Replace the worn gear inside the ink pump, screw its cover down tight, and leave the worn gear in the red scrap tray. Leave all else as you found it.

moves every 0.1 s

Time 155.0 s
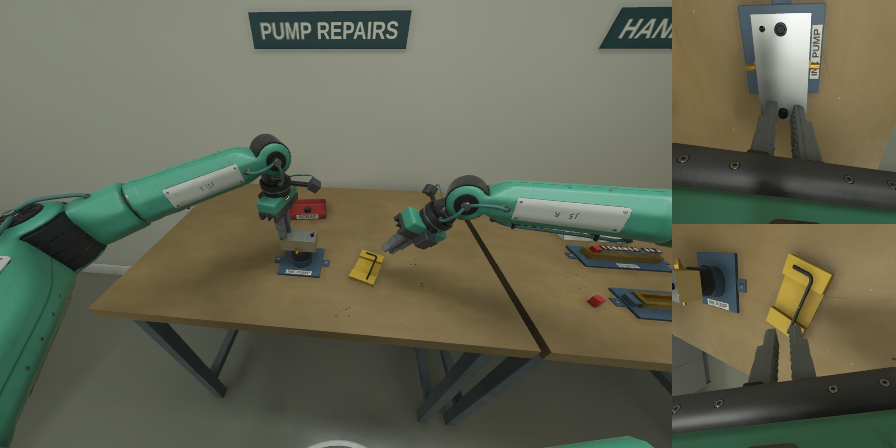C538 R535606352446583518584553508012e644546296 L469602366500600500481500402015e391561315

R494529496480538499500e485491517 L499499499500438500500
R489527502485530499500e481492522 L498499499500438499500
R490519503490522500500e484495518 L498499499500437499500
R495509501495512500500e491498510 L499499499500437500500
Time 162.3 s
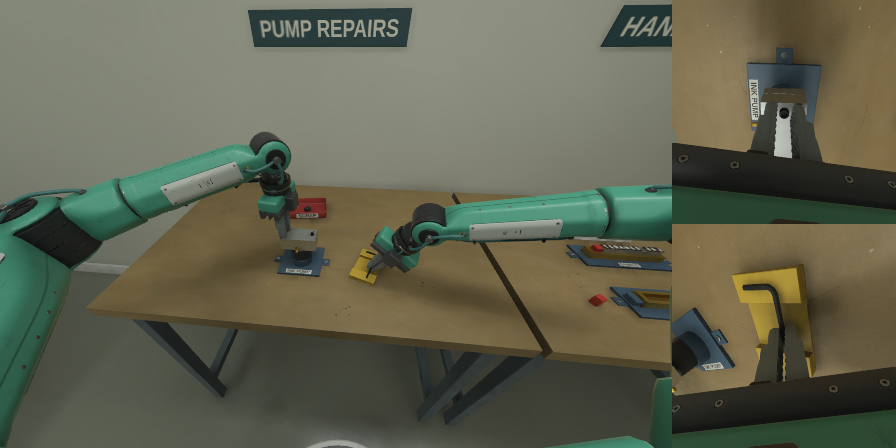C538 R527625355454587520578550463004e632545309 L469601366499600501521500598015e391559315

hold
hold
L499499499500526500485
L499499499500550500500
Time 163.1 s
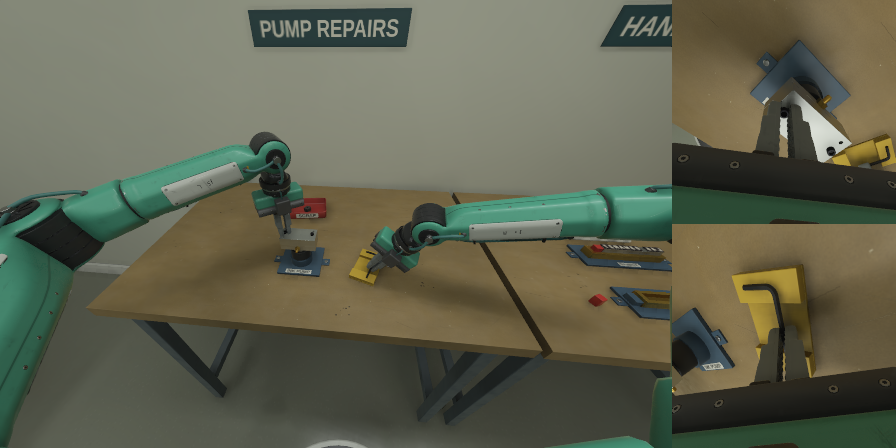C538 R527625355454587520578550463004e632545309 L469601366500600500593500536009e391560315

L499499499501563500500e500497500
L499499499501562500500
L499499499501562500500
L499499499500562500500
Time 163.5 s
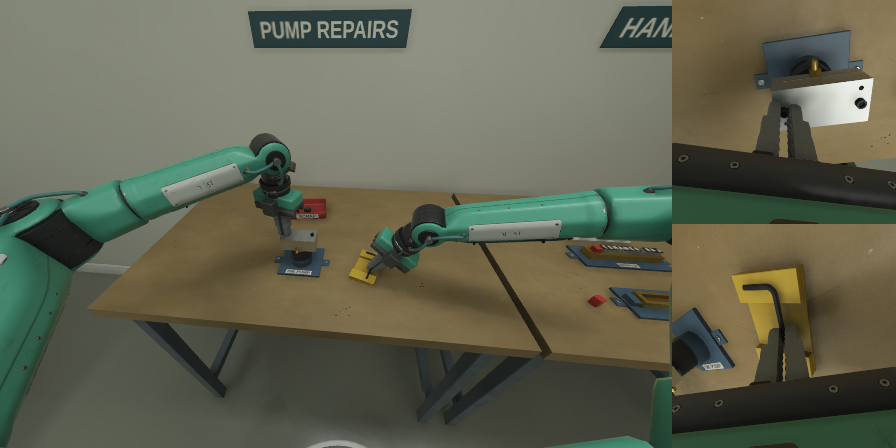C538 R527625355454587520578550463004e632545310 L469602366500600500586500450009e391560315

L499499499500563500500
L499499499501562500500
L499499499501562500500
L499499499500563500500
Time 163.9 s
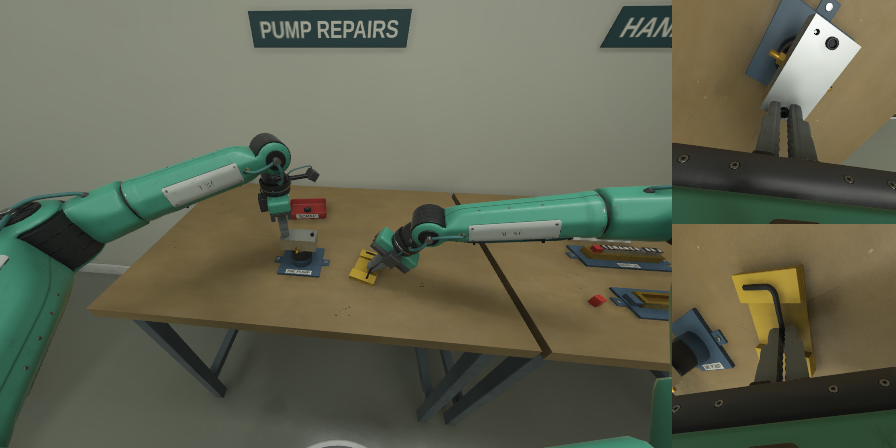C538 R527625355454587520578550463004e632545310 L469602366500600500515500401009e391561315

L499499499500563500500
L499499499501562500500
L499499499501562500500
L499499499500563500500
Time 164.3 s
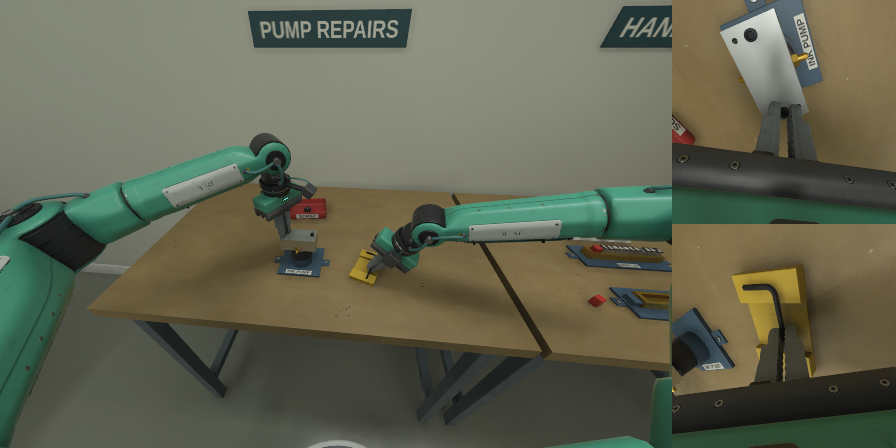C538 R526625355454587520578550463004e632545310 L469602366500600500432500427009e391561315

L499499499500563500500
L499499499501563500500
L499499499501562500500
L499499498500562500500
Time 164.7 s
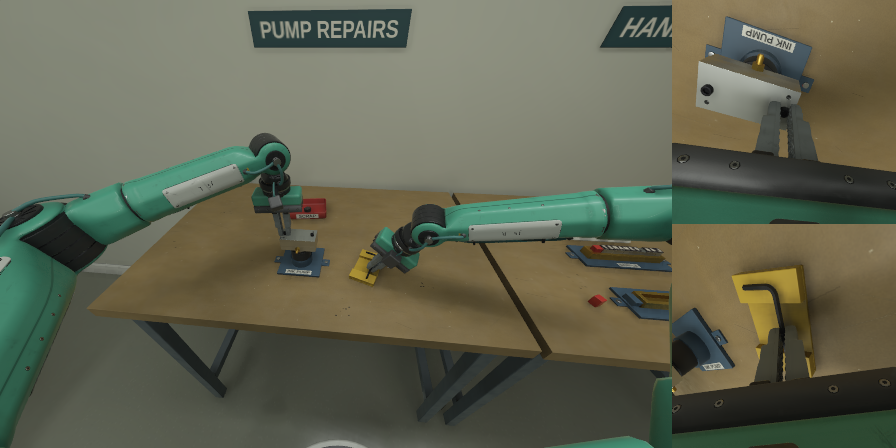C538 R526625355454587520578550463004e632545310 L469602366500600501400500507009e391562315

L499499498500563501500
L499499499500559501500
L499499499500538500500
hold
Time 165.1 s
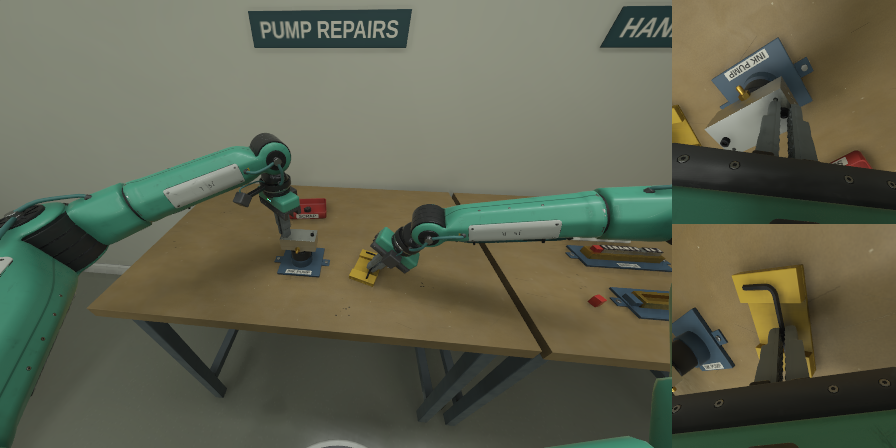C538 R527625355454587520578550463004e632545310 L469602366500600500433500574008e391562315

L499499499501503500500
hold
hold
L499499499500500500510
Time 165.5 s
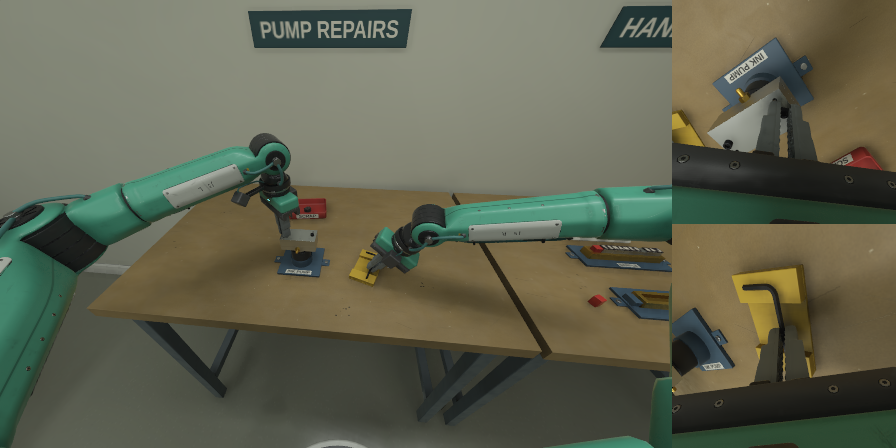C538 R527625355454587520578550463004e632545310 L469602366500600500435500576008e391562315

L500499499500500500509
hold
hold
hold
hold
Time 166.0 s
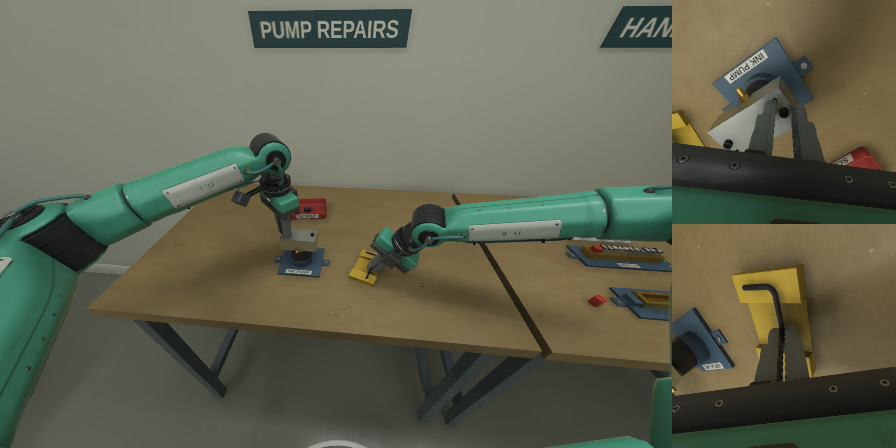C538 R527625355454587520578550463004e632545310 L469602366500600500435500576017e391562315

R499486499 L499487498500499499533
R498472499502497499500 L497477498500495498500e499487499
R492464501506486499500 L491478495499482494500
R484466504511474498500 L485488493497469489500
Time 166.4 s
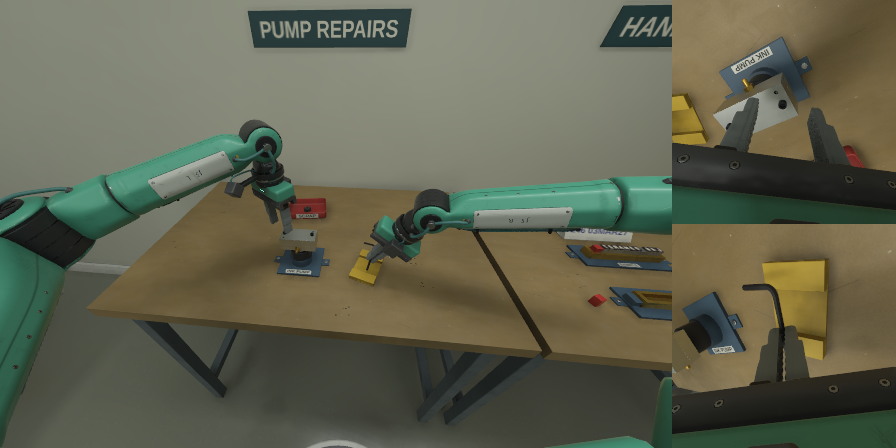C538 R524614356453586519583551476004e633542308 L466594365506600500423504563050e389558314

R477473508516465498500e490498510 L482495492494461485500
R473479508519461499500e487502513 L481497492491459485500
R474483508521459500500e487507514 L481496491489459485500
R475483507522459500500 L482497491487459486500
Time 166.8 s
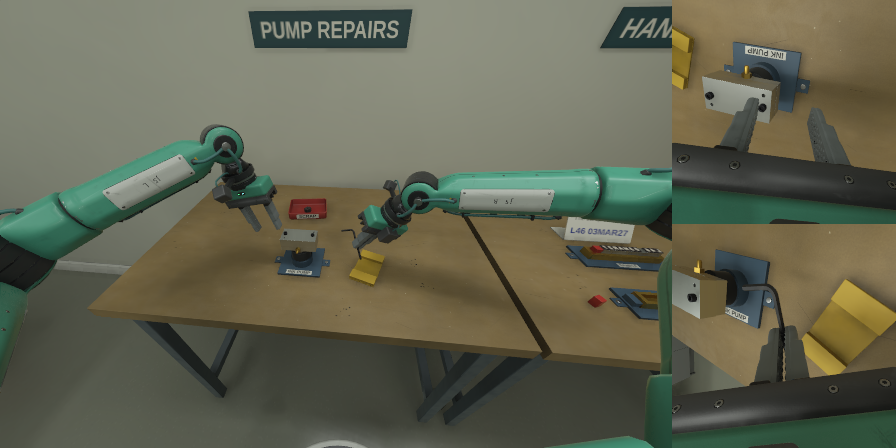C538 R514607360445582513580548537004e629543313 L459594362528596497404528508050e377564305

R475483508523460501500 L482495491485460486500
R475483508523461502500 L483496491483461486500
R475483508524462503500 L482496492481463486500
R475483508526462504500 L482496492479463487500
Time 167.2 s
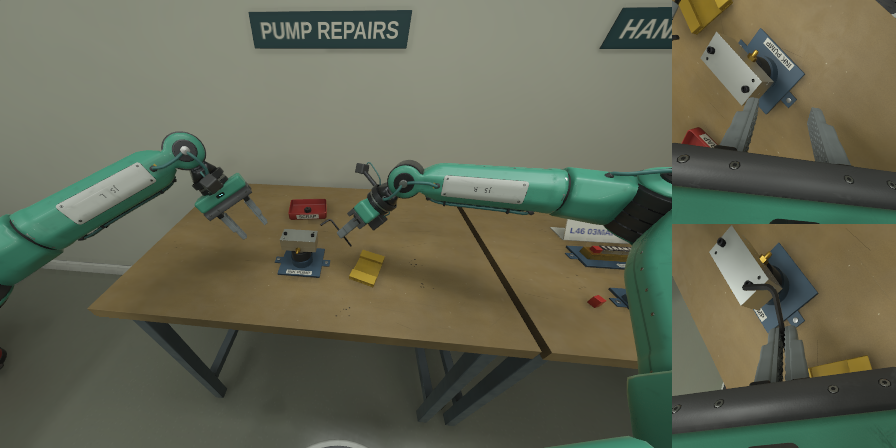C538 R504600363437577506543528586004e623549318 L452593359549587495423540450050e366569295

R474484508527463505500 L482496491476464487500
R475485508527463505500e482516514 L482495491475466487500
R474487508528464505500 L482495492473468487500e483503477
R473488508529465506500 L483495492473470488500e485502478
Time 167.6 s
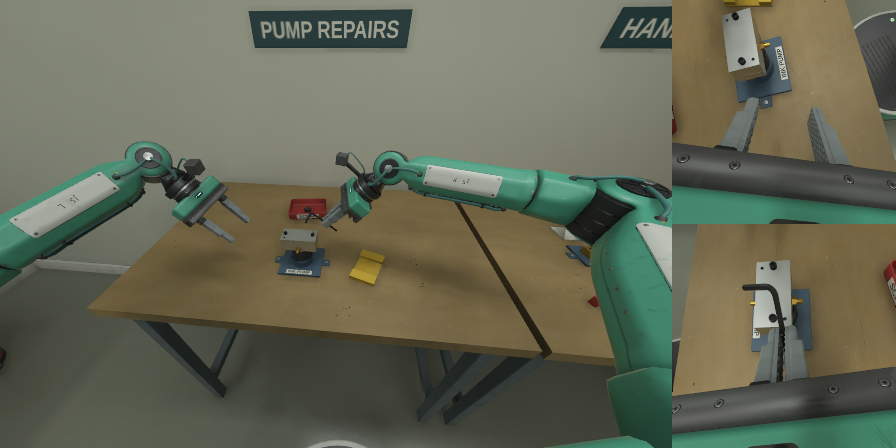C538 R493594367429571500491492599004e616555324 L444591356567574493465523409050e358571285

R473490509530466508500 L486495493476476490500
R473492510531467508500 L489496494482483493500
R473494510532468509500 L494497497488490495500
R472493509532469509500 L497498498493494497500
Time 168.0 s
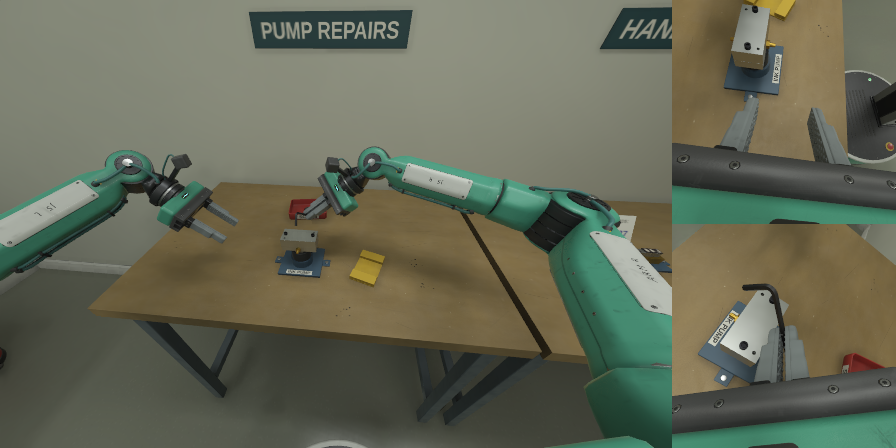C538 R481591372422563494453449572004e607565330 L440590354575565492488502401050e354572278

R473493509533470510500
R473492509534471511500
R473493509534472512500
R474495509533474511500
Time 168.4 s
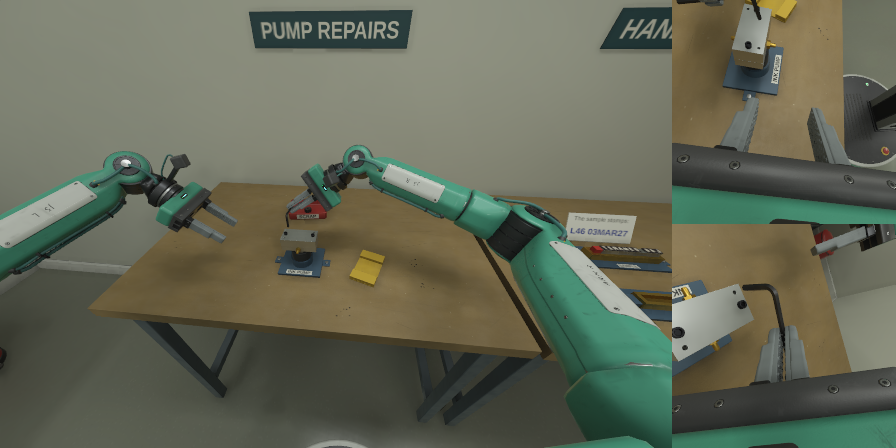C538 R470589376417554488445418517004e595575333 L440590354576565492490500401050e354572278

R481502507525481508500
R489508504516489506500
R496507501508495503500
hold
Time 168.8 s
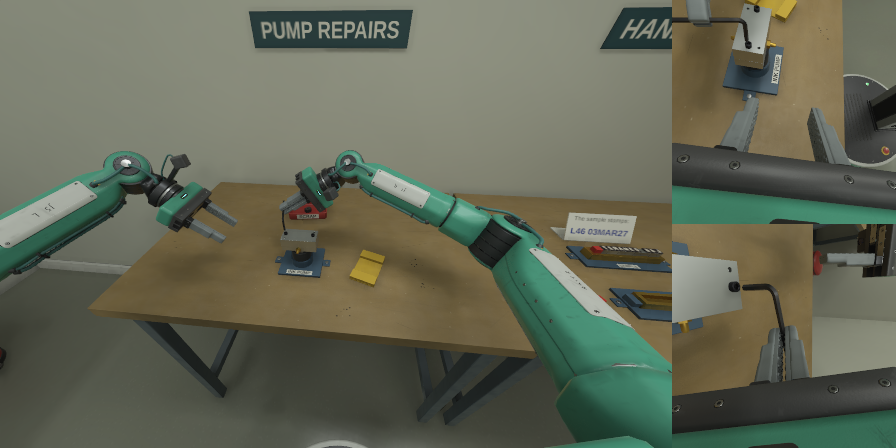C538 R465591378415550487450414492004e589582334 L440590354576565492489501401050e354572278

hold
hold
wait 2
R503499499 L502499499
L503499499
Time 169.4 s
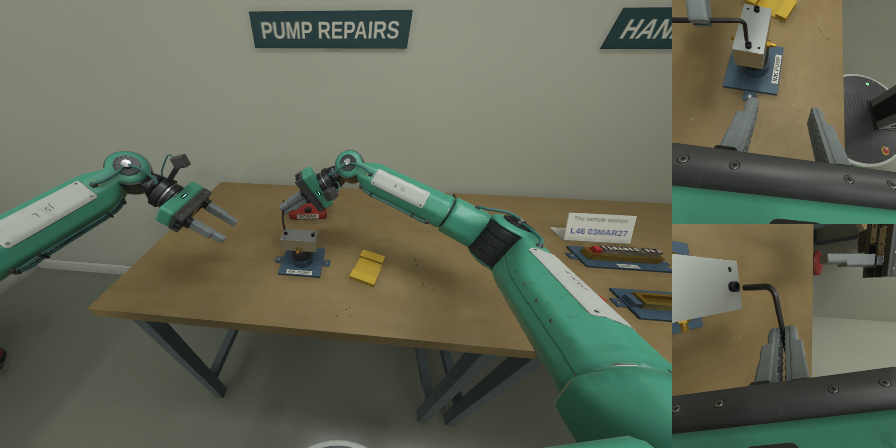C538 R465591378415551487450414492004e589581334 L440590354576565492489501401050e354572278

hold
hold
hold
R501500498500500501500
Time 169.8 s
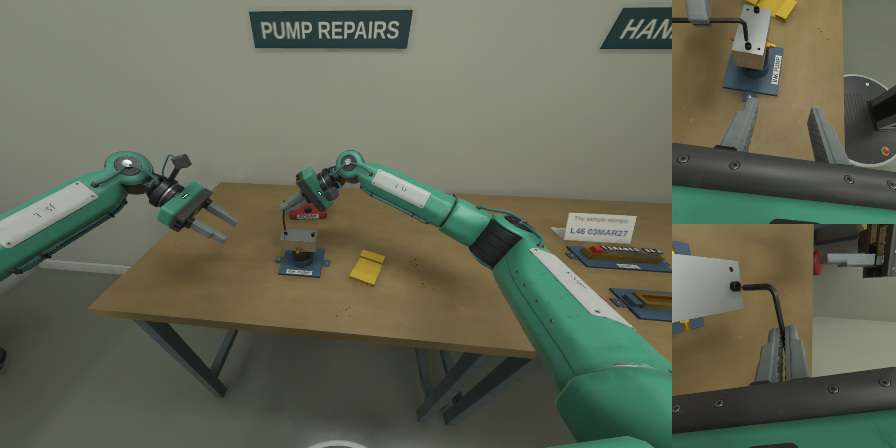C538 R466591378415551487450414492004e589581334 L440590354576565492489501401050e354572278

R502502498499500501500
R502503498
R501503499
R501502499
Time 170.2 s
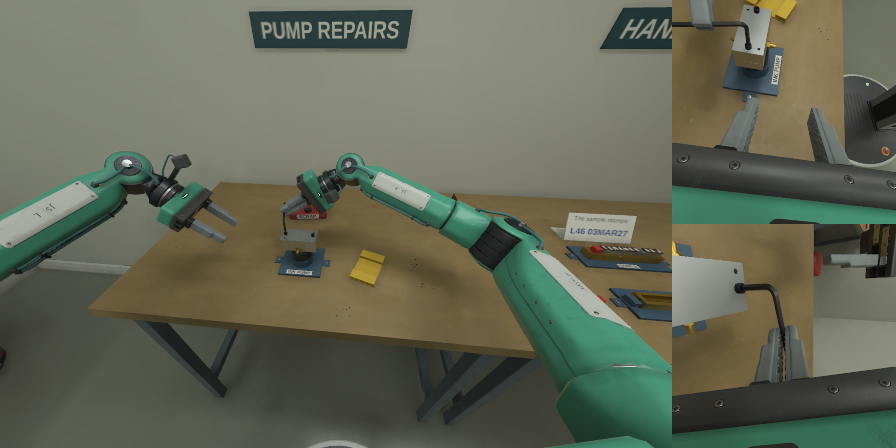C538 R466593377414550486451413493004e589583334 L440590354576565492489501401050e354572278

R501502499
R501502499
R501502499
hold
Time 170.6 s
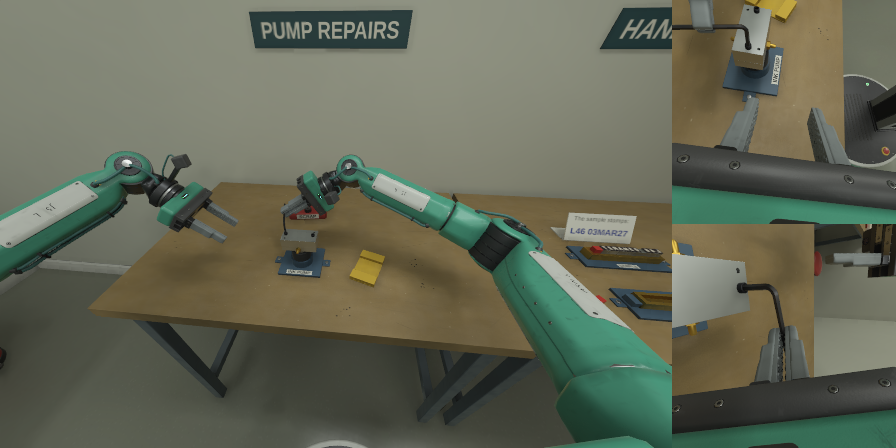C538 R466594378414550486451413493004e589584334 L440590354576565492489501401050e354573278

hold
R504501499501506500500e508496499
R507501500501512500500
R509501499501515499500
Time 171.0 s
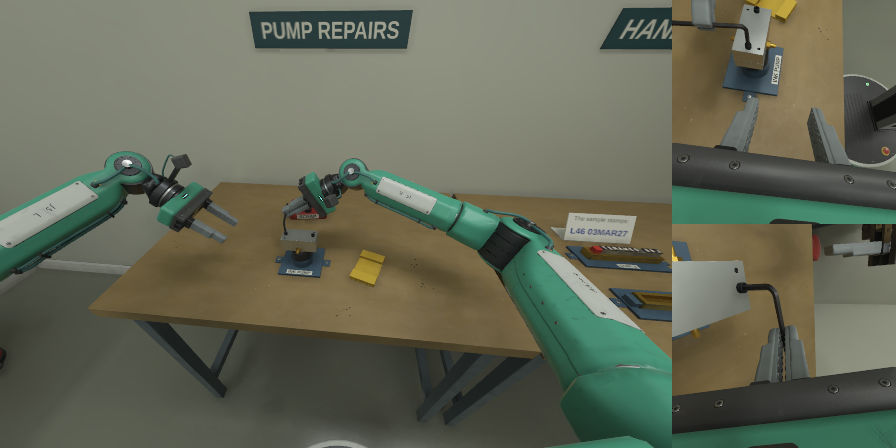C538 R467594378413549497451413498004e593582333 L440590354576565492489501401050e354573278

R509501499500515499500
R508501499500515499500
R508501498500515499500
R509501498500515499500
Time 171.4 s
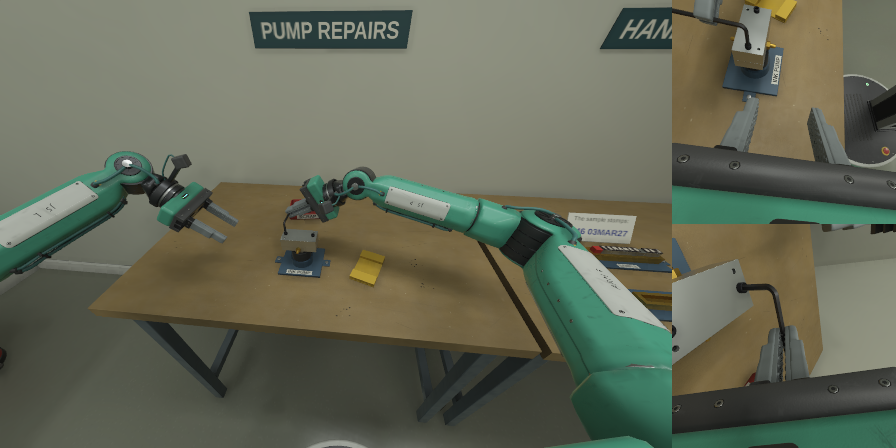C538 R470594378415550516451413510004e601576331 L440590354576565492489501401050e354573278

R509501497500515499500
R508501497500515499500
R508501496500515499500
R508501496500515499500e503495499
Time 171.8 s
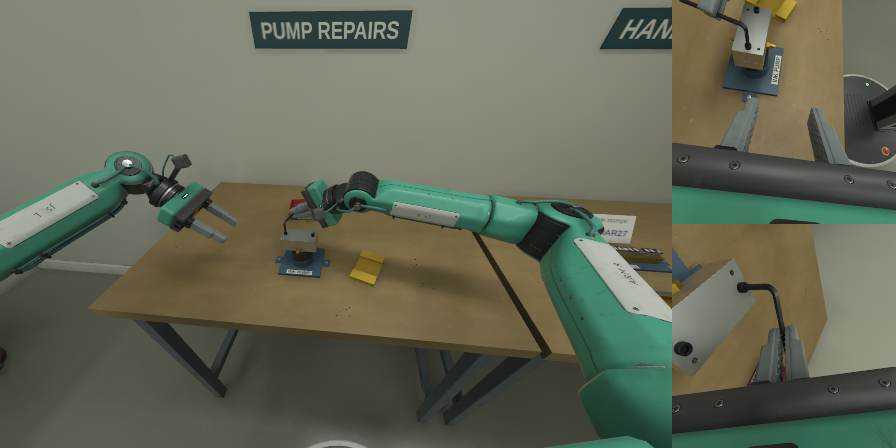C538 R473594377421550535454413520004e605570330 L440590354576565492489501401050e354573278

R507501496500515500500e502503499
R507501495500515500500e498508500
R507501495500515499500e496509501
R506501495500515499500
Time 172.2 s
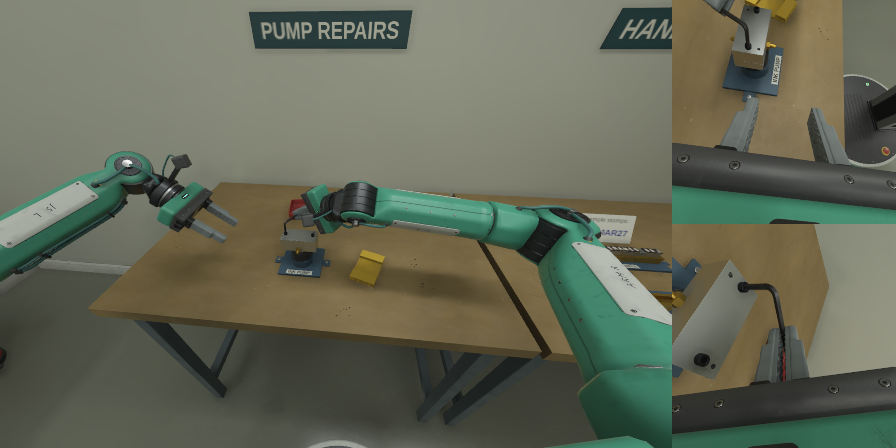C538 R475594376430550552460413530004e605573330 L440590354576565492489501401050e354572278

R506501495500514499500
R504499496500509500500
hold
hold
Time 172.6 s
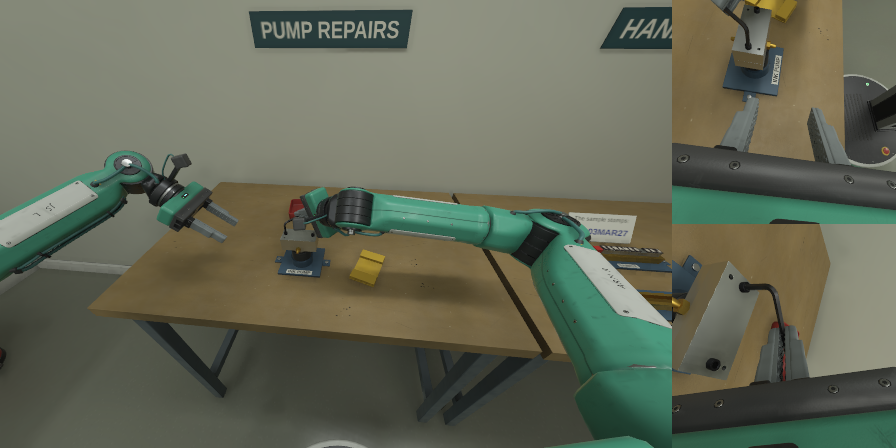C538 R476594375437550559463413534004e603575330 L440590354576565492489501401050e354572278

hold
R503499496500508500500
R506499494500516500500
R507499493500519500500
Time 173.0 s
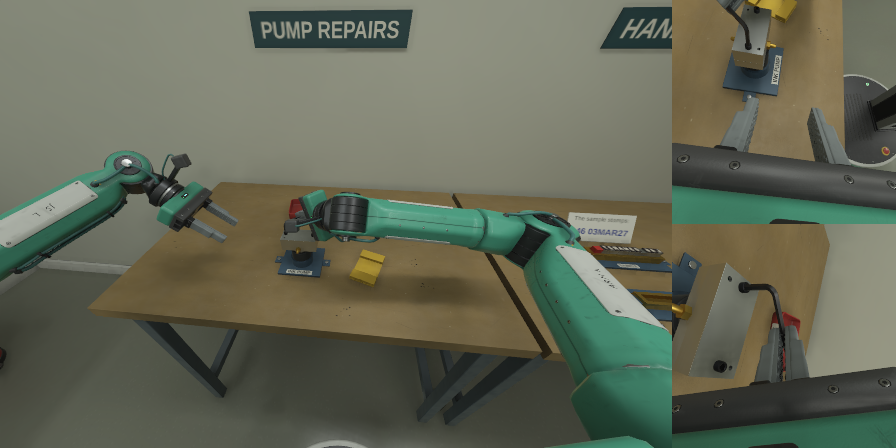C538 R478594374446550568468413538004e601577331 L440590354576565492489501401050e354572278

R506500492499519500500
R506500492499519501500
R506499491499519501500
R505499491499520501500
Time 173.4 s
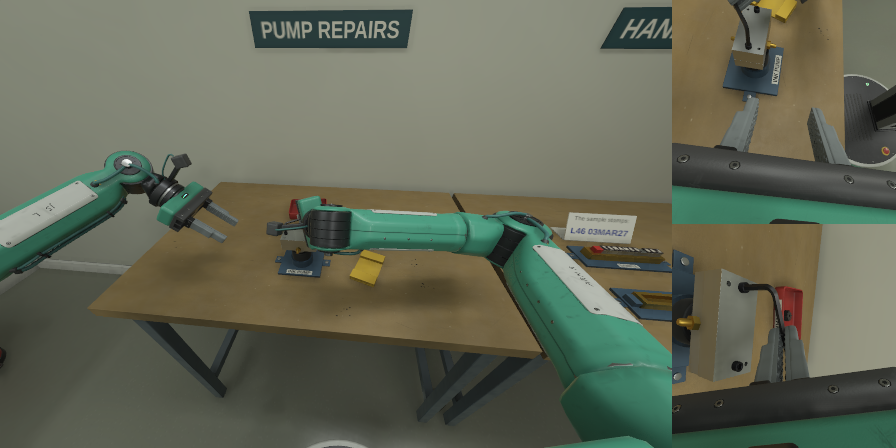C538 R480594371466550580480413546004e592579334 L440590354576565492489501401050e354572278

R505499490499520500500e471497508
R504499490500520501500e470489508
R504499490500520501500e468484507
R503499489499520501500e469480507
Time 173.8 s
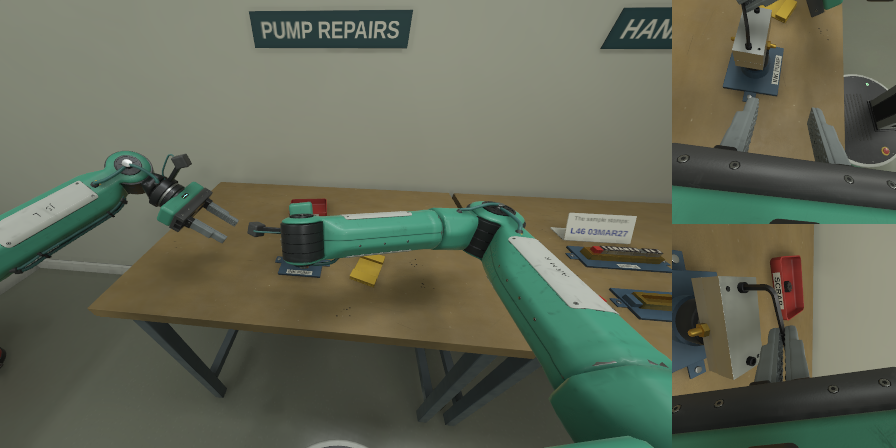C538 R481594368490550586493413549004e580575337 L440590354576565492489501401050e354573278

R502499489499519501500e468482505
R502499491499512501500e481488503
Re493495501
R501499496
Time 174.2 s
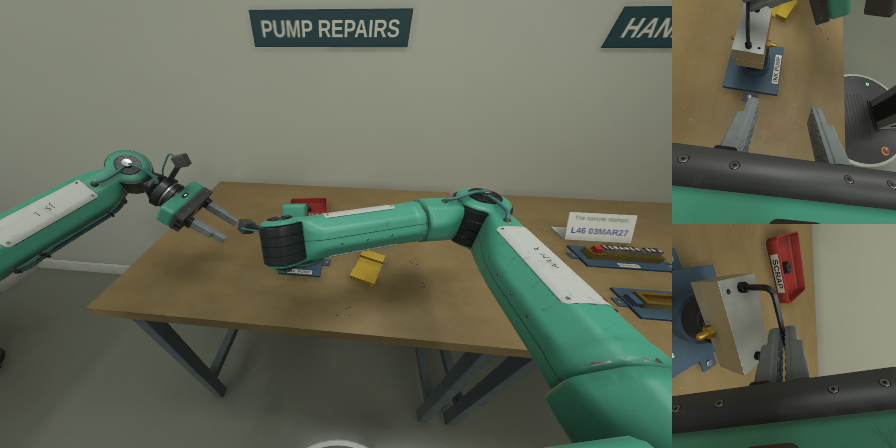C538 R482594367501550587499413550004e572568338 L441589354576565492489500401050e354572278

hold
R501498496500500501500
R500498499500495501500e510492500
R500497501500489501500e519483500 Le502499503
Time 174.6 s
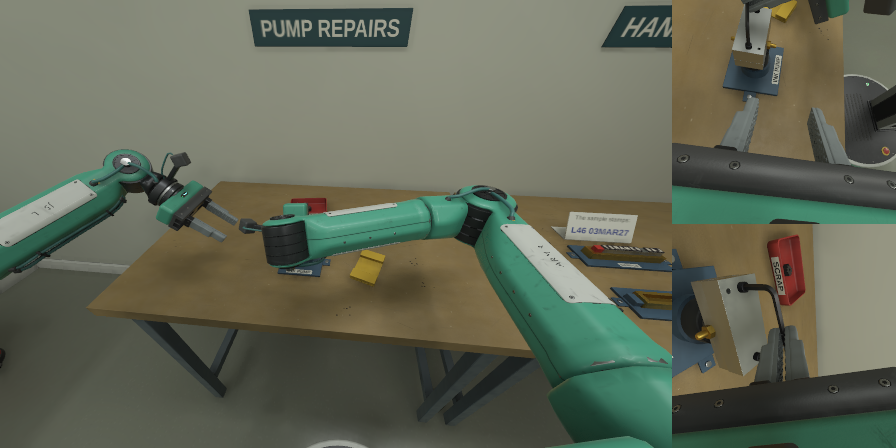C538 R481593367498550587498413550004e573566339 L440589354576565492489501401050e354572278

R500495502499488501500
R500492502499489500500
R500489502497491499500
R501485503495489497500
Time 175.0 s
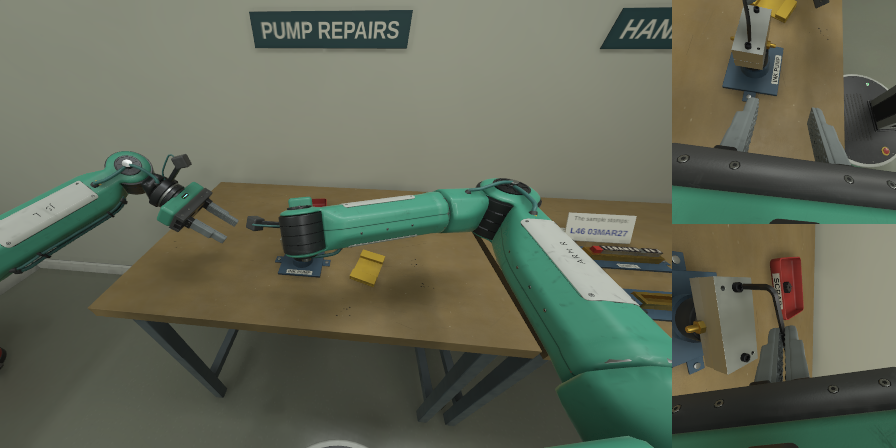C538 R481591368485553584489415552004e580563338 L440590354576565492489501401050e354572278

R503490504490483493500
R503497505487475491500
R503501505486469492500e534500491
R503502505487467494500e533506491 Le501500502
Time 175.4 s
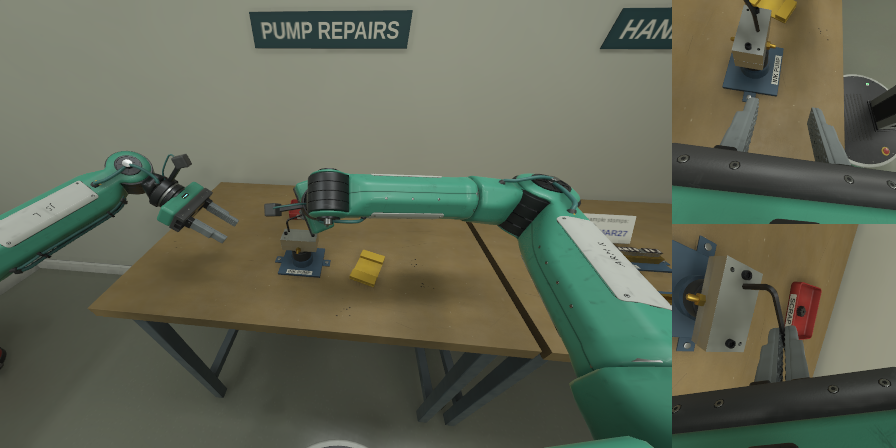C538 R482590371464569563459428556004e592559335 L440590354576565492489501401050e354572278

R503501505490466496500e530508490 Le501499502
R503499504492465499500
R503498504495464502500
R503497504497464505500
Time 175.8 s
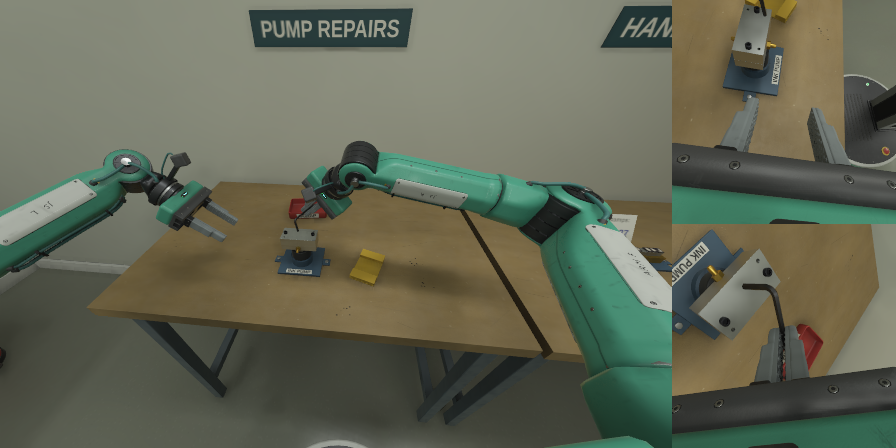C538 R482589373441574531435433536004e603562331 L440589354576565492489501401050e354571278

R504497504499465509500
R504496504501466512500
R504496504503468514500
R503497503505470516500
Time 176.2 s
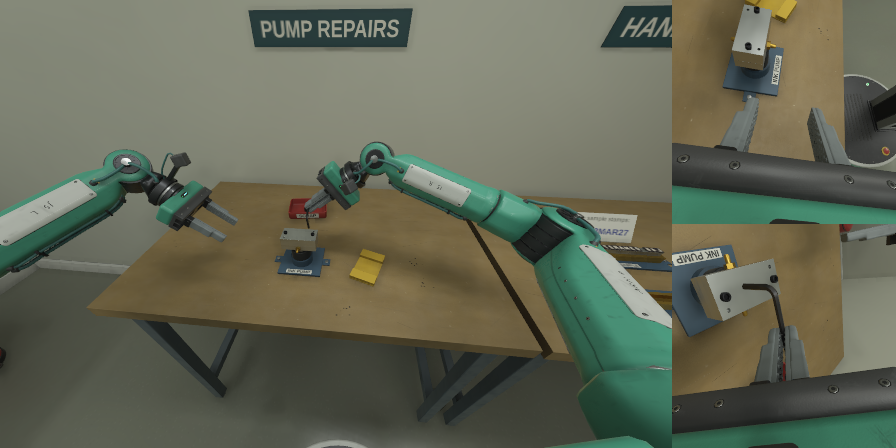C538 R484587375421561499439421504004e606574330 L440589354576565492489501401050e354571278

R502503501504478513500
R502509500503487508500
R501508499502494504500
hold
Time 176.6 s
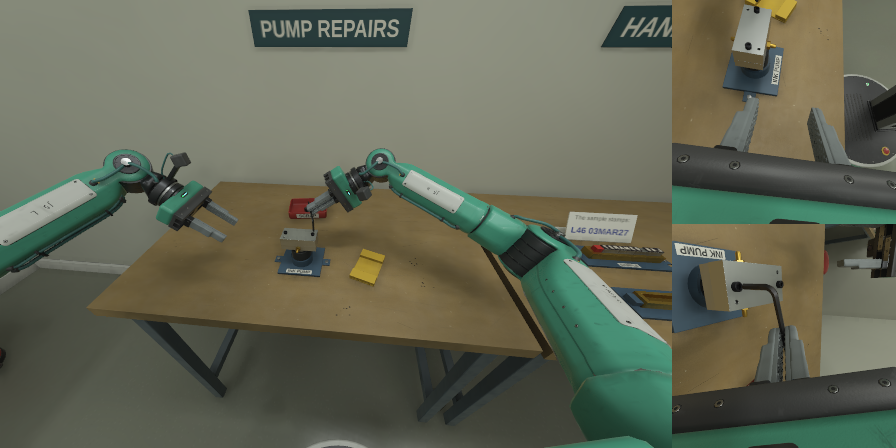C538 R484590376416552487449415491004e603584329 L440589354576565492489501401050e354571278

hold
hold
hold
R501501499502503499500
R501502500503506499500
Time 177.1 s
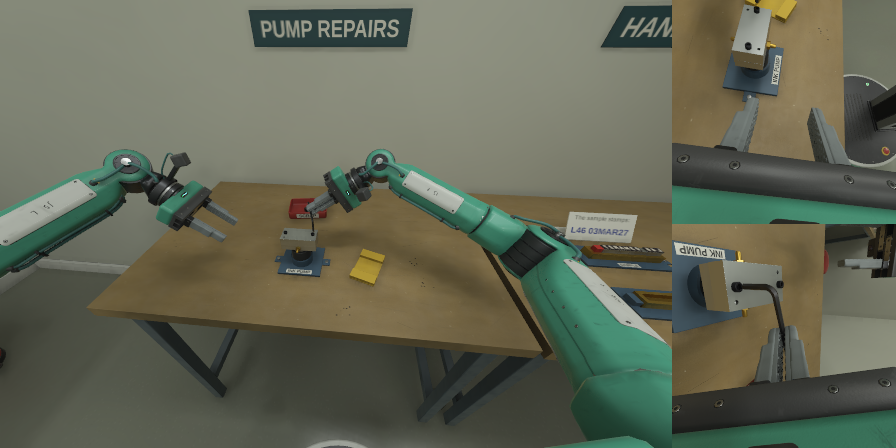C538 R484591376416553489448415491004e604584329 L440589354576565492489501401050e354571278

R501502499503505500500
R501502499
R501503499
R501502499
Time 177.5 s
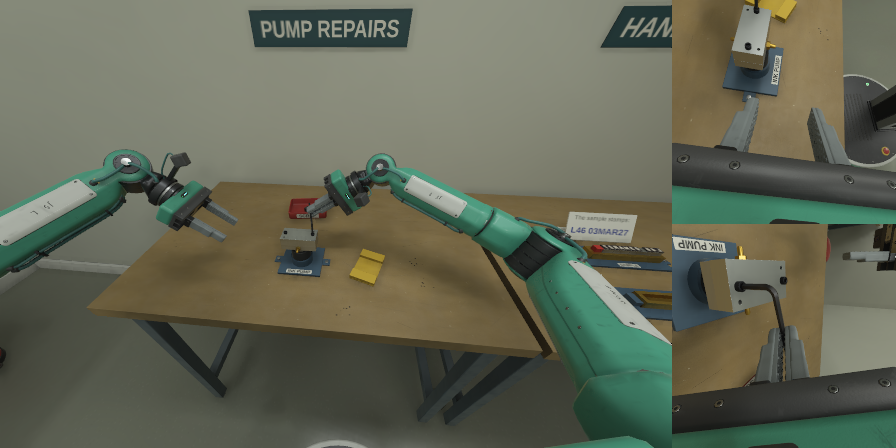C538 R484592376415553494447415491004e605585328 L440589354576565492489501401050e354571278

R501502499
R501502499
hold
hold
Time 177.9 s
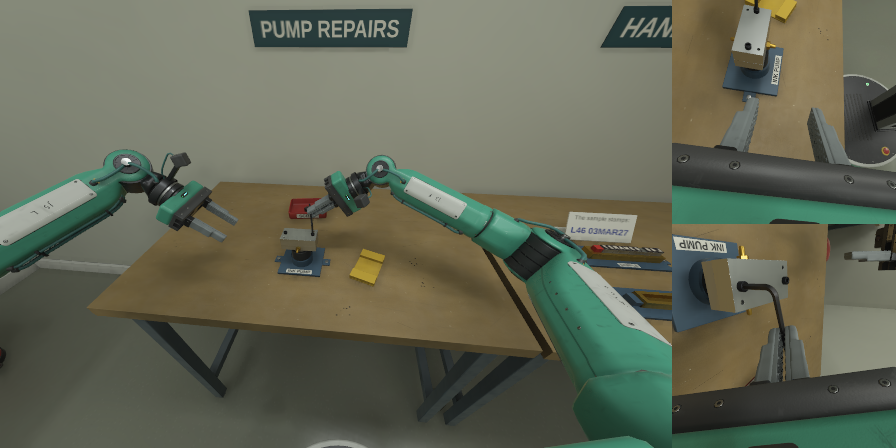C538 R484593376415553494448415492004e605585328 L440589354576565492489501401050e354571278

R503501499500506499500
R506501500501513499500
R508501500501516499500
R509501500500515499500
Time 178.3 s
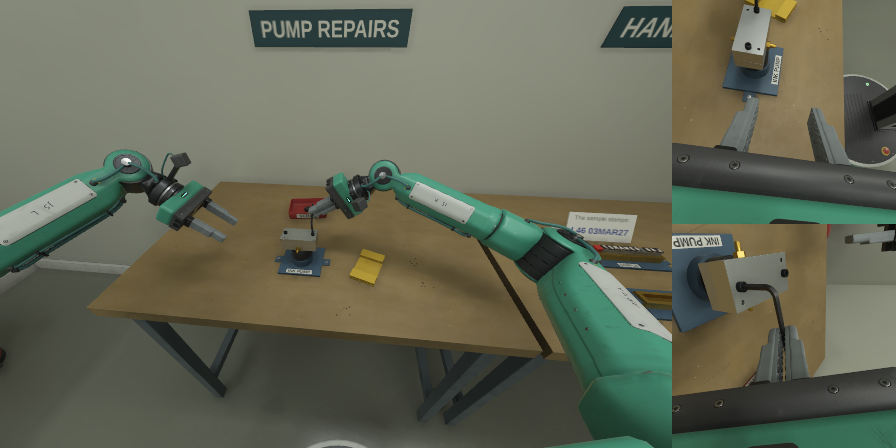C538 R486593376416553507447415499004e610583326 L440589354576565492489501401050e354571278

R509501499500515499500
R509501499500515499500
R509501498500515499500
R509501498500515499500
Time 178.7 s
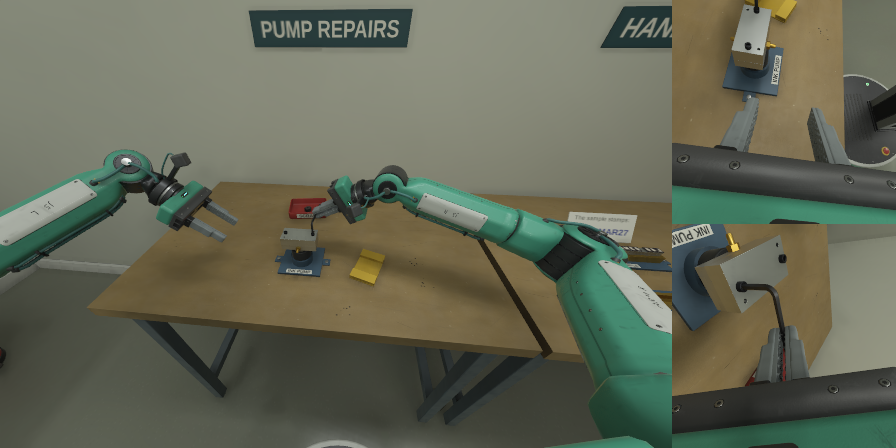C538 R489593376419553525448416512004e616579323 L440589354576565492489501401050e354571278

R508501497500515499500
R508501497501515499500
R508501496500516499500e503499498
R508502496500516499500e501501499
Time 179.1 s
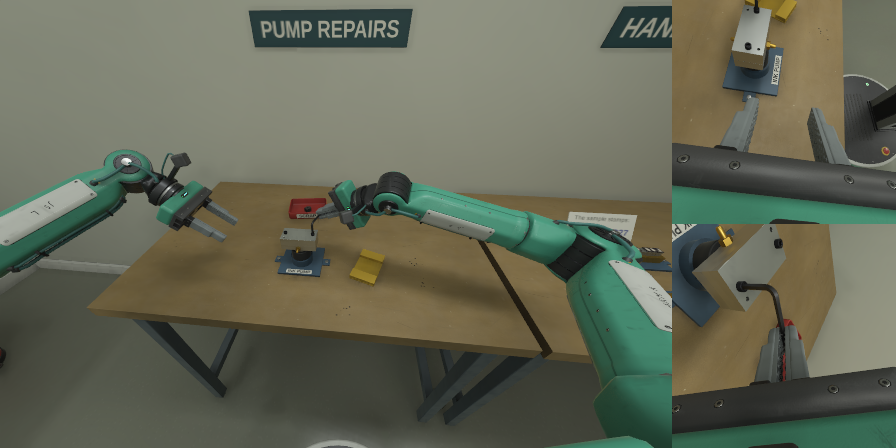C538 R491593376427553543452416523004e619578322 L440589354576565492489501401050e354571278

R507501496500515499500e497504501
R507501496500515499500e496506502
R507501495500515499500e494505503
R507501495500515500500
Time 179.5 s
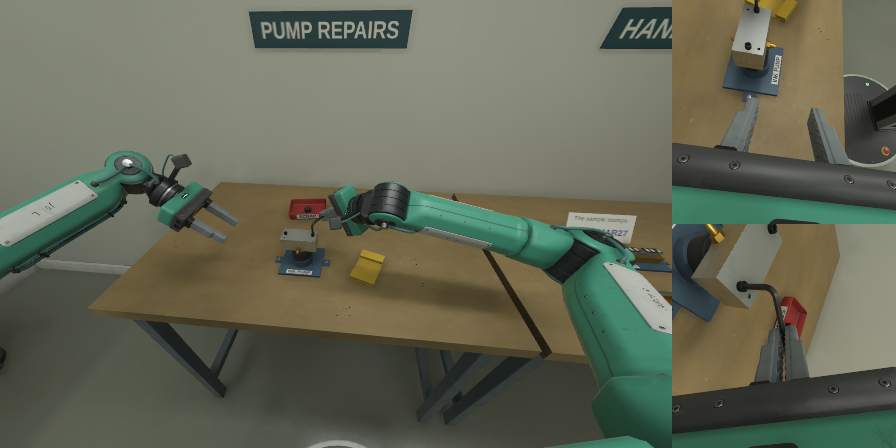C538 R494593374439553558458416533004e617580322 L440590354576565492489501401050e354571278

R505501497500509500500
R502501498
hold
R501500499500500499500
R501500499
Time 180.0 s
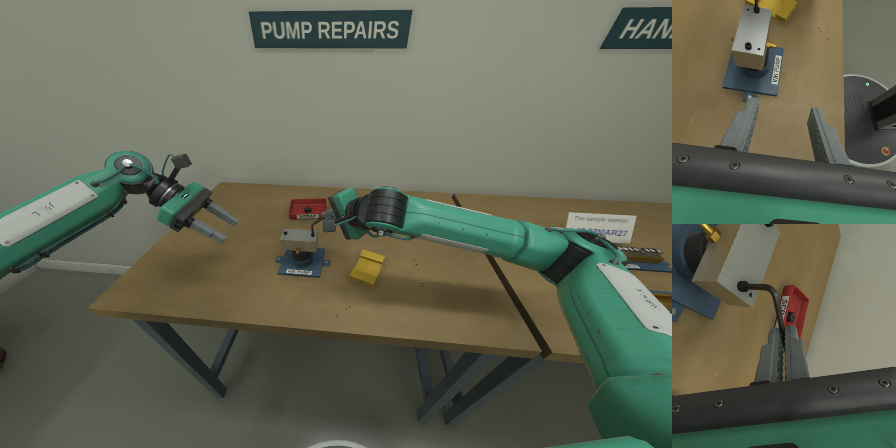C538 R495594374444554563461416537004e616581323 L440590354576565492489501401050e354571278

R501500499500501499500
R503500497500506500500
R505499496500510500500
R505499495500513500500
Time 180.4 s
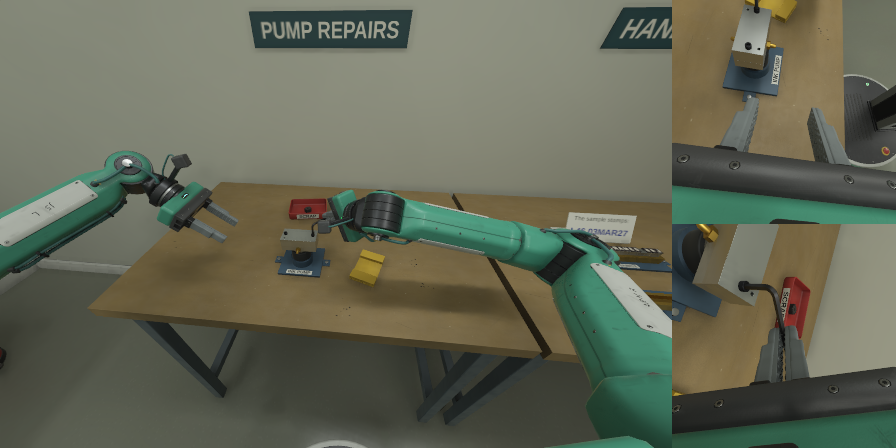C538 R496594373450554568464416540004e614582324 L440590354576565492489501401050e354571278

R505498495500513500500
R505499495500513500500
R505499494500513500500
R505499494500513500500
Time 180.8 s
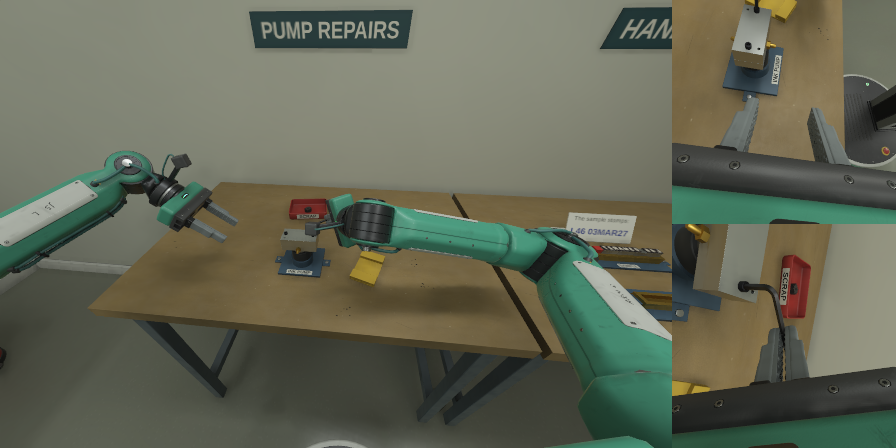C538 R498594371464553577472416546004e609584326 L440590354576565492489501401050e354571278

R504499494499512500500
R503499496499508500500
hold
hold
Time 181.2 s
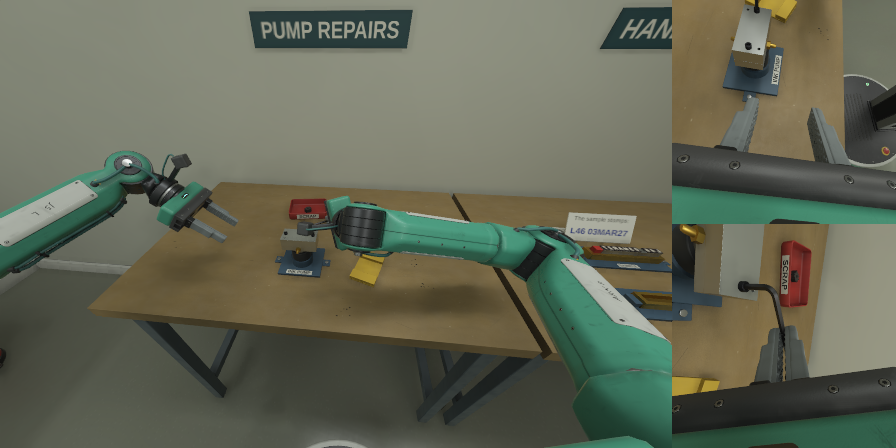C538 R498594370471554579476416549004e605584328 L440590354576565492489501401050e354571278

R503499496500507500500
R504499494500514500500
R504499492500516500500e478492510
R503499492500516501500e479482511 Le502504503
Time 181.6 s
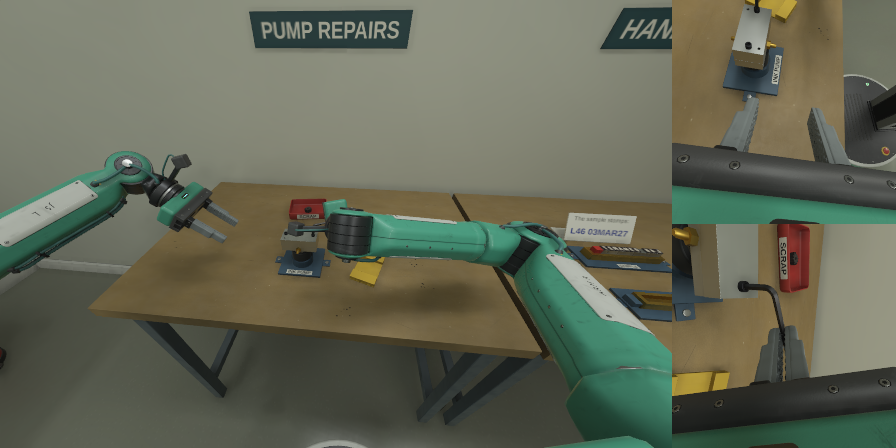C538 R499594368486554583485416552004e599583331 L440590354576565492489501401050e354572278

R503499491500516501500e477479511
R503499491499516500500e477478511
R502498491499516500500e476478510
R502498491499515501500e477480508
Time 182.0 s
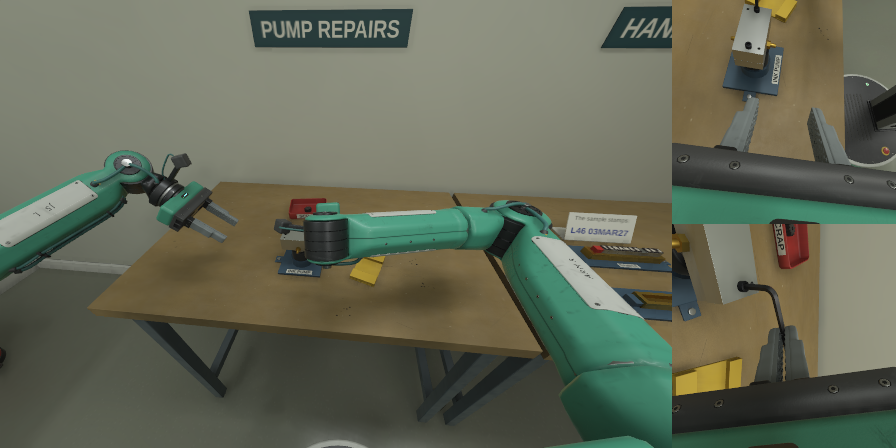C538 R500594365505554584496416554004e589574335 L440590354576565492489500401050e354572278

R501498493500510501500
hold
hold
hold
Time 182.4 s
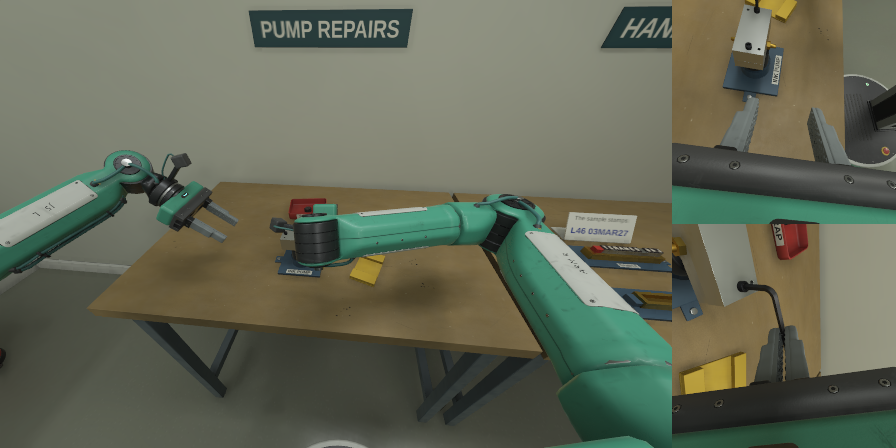C538 R500594365510554584499416554004e585570336 L440590354576565492489501401050e354572278

R500498494499508501500e486490503
R500498491499515501500e475471506
R500498492500512501500e481474504
R500498495500505501500e493490501
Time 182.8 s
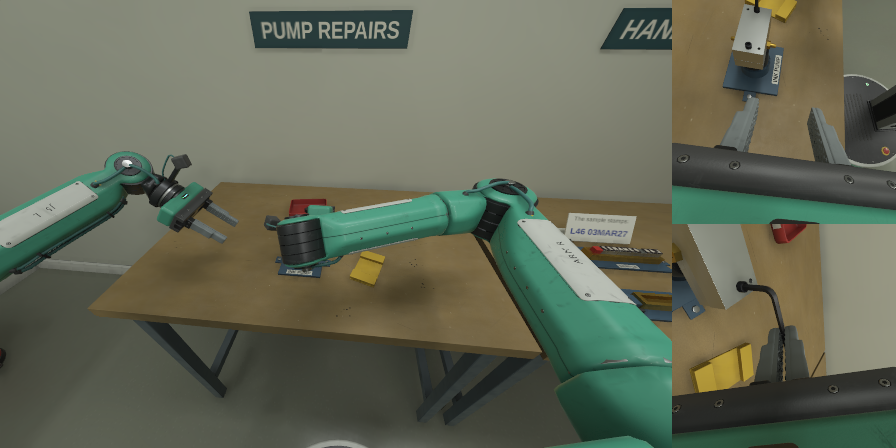C538 R500595363522554582506416554004e580563338 L440590354576565492489501401050e354573278

Re497498500
hold
hold
R500498499500494501500e509490498
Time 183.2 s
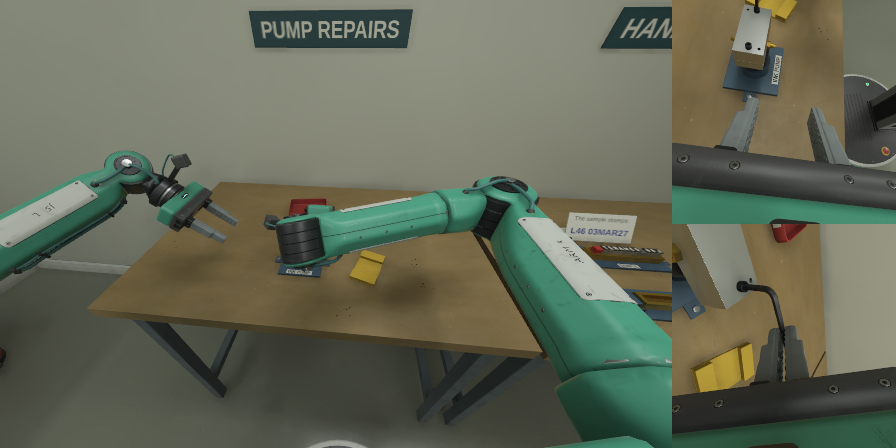C538 R500594363521554582506416554004e579562338 L440590354576565492489501401050e354572278

R500497502500488501500e519480496
R500492502500488501500e519477495
R501488501498492502500e516477495
R507490498491495509500e528487492
